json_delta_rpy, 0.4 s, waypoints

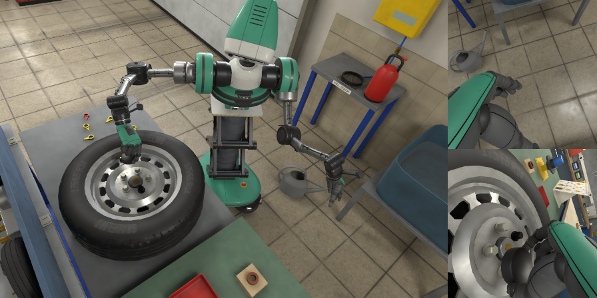R 472 -509 257, 28 -26 -92, 69 72 0, 34, tips 13 13 124, 13 79 125, 6 45 63, -10 43 56, -22 42 51. L 618 371 132, 55 -10 -83, 55 -70 45, 96, tips 15 12 123, 21 -106 124, 4 -106 125, -13 -107 122, -28 -104 102. Base. Camera 1251 -294 1185, -66 14 -74, 8 99 11

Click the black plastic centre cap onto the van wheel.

{"right": {"position": {"x": 59.2, "y": 21.7, "z": -29.2}, "rotation": {"roll": -0.1, "pitch": -0.7, "yaw": 5.0}, "grip": 0.20, "thumb": {"thumb_x": 2.9, "thumb_y": 38.0, "thumb_z": -10.0}, "index": {"index_x": 6.0, "index_y": -38.0, "index_z": -11.8}, "middle": {"middle_x": 0.0, "middle_y": 0.0, "middle_z": -0.1}, "ring": {"ring_x": -0.4, "ring_y": -0.5, "ring_z": -0.2}, "little": {"little_x": 0.4, "little_y": 0.0, "little_z": -0.1}}, "left": {"position": {"x": 0.0, "y": 0.2, "z": -0.2}, "rotation": {"roll": -0.1, "pitch": 0.0, "yaw": 0.0}}, "base": {"forward": -0.1, "left": 0.0, "turn_left": 0.0}}
